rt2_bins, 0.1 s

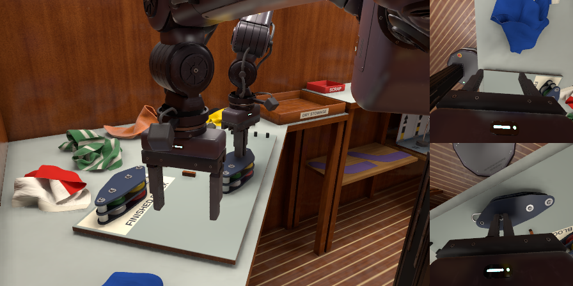R 384 -32 80, 0 0 -100, 35 94 0, 7. L 385 347 147, 0 0 -100, 100 1 0, 79. Base. Camera 223 736 416, 27 -89 -37, -96 -29 0

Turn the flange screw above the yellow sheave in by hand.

0 128 128 128 128 128 106 254 128 128 128 128 128 128 71 128 128 128
